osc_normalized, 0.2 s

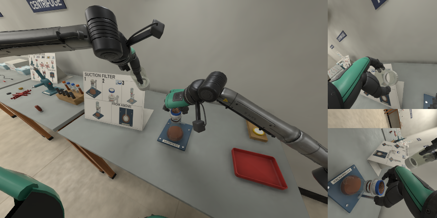R 506 91 184, 50 1 -86, -2 100 0, 36, tips 15 11 124, 15 82 125, 6 44 75, -10 40 66, -21 39 59. L 512 241 333, 38 0 -93, -78 -54 -32, 52, tips 16 -13 125, 24 -80 125, 6 -81 126, -10 -42 56, -22 -42 51. Base. Camera 153 26 499, 72 24 -65, 28 -96 -4

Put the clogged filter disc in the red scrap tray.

[0.005, -0.002, -0.007, 0.000, 0.000, 0.000, 0.55, 0.000, 0.059, 0.000, 0.000, -0.059, 0.000, 0.000, 0.000, 0.000, 0.000, 0.000, 0.000, 0.000, 0.000, 0.000, 0.000, 0.000, 0.000, 0.000, 0.000, 0.000, 0.23, 0.000, 0.000, 0.000, 0.000, 0.000, 0.000, 0.000, 0.000, 0.000, 0.000, 0.000, 0.000, 0.000, 0.000, 0.000, 0.000, 0.000, 0.000]
